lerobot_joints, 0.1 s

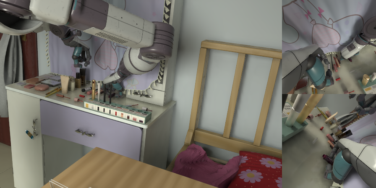R joints 94 30 -102 76 105 -28 -68, 799 -7 3, 34 3 -94, -4 100 2, 14, tips 24 34 133, 26 83 135, 9 54 93. L joints 100 49 -96 120 38 -72 93, 676 110 168, 1 -13 -99, -99 -15 1, 14, tips 24 -34 133, 26 -83 136, 9 -54 93. Torso joints 486. Base. Camera -440 -879 551, 82 46 -33, 51 -86 8
{"right_j1.pos": 93.9, "right_j2.pos": 29.7, "right_j3.pos": -101.7, "right_j4.pos": 76.1, "right_j5.pos": 105.1, "right_j6.pos": -27.9, "right_j7.pos": -67.5, "right_grip.pos": 12, "right_thumb_x.pos": 24.2, "right_thumb_y.pos": 34.1, "right_thumb_z.pos": 132.9, "right_index_x.pos": 25.8, "right_index_y.pos": 82.7, "right_index_z.pos": 135.2, "right_middle_x.pos": 8.6, "right_middle_y.pos": 54.2, "right_middle_z.pos": 92.9, "left_j1.pos": 99.9, "left_j2.pos": 48.5, "left_j3.pos": -96.1, "left_j4.pos": 119.5, "left_j5.pos": 38.0, "left_j6.pos": -71.6, "left_j7.pos": 92.7, "left_grip.pos": 12, "left_thumb_x.pos": 23.8, "left_thumb_y.pos": -33.9, "left_thumb_z.pos": 133.2, "left_index_x.pos": 25.6, "left_index_y.pos": -82.7, "left_index_z.pos": 135.5, "left_middle_x.pos": 8.9, "left_middle_y.pos": -54.4, "left_middle_z.pos": 92.8, "t1.pos": 486.0, "forward.pos": 0.0, "left.pos": 0.0, "turn_left.pos": 0.0}

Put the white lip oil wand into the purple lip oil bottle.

{"right_j1.pos": 93.9, "right_j2.pos": 29.7, "right_j3.pos": -101.7, "right_j4.pos": 76.1, "right_j5.pos": 105.1, "right_j6.pos": -27.9, "right_j7.pos": -67.5, "right_grip.pos": 8, "right_thumb_x.pos": 24.2, "right_thumb_y.pos": 37.6, "right_thumb_z.pos": 132.9, "right_index_x.pos": 25.8, "right_index_y.pos": 78.2, "right_index_z.pos": 135.2, "right_middle_x.pos": 8.6, "right_middle_y.pos": 54.2, "right_middle_z.pos": 93.5, "left_j1.pos": 99.9, "left_j2.pos": 48.5, "left_j3.pos": -96.1, "left_j4.pos": 119.5, "left_j5.pos": 38.0, "left_j6.pos": -71.6, "left_j7.pos": 92.7, "left_grip.pos": 12, "left_thumb_x.pos": 23.9, "left_thumb_y.pos": -34.2, "left_thumb_z.pos": 133.5, "left_index_x.pos": 25.1, "left_index_y.pos": -83.0, "left_index_z.pos": 135.7, "left_middle_x.pos": 8.9, "left_middle_y.pos": -54.5, "left_middle_z.pos": 92.9, "t1.pos": 485.9, "forward.pos": 0.1, "left.pos": 0.0, "turn_left.pos": 0.0}
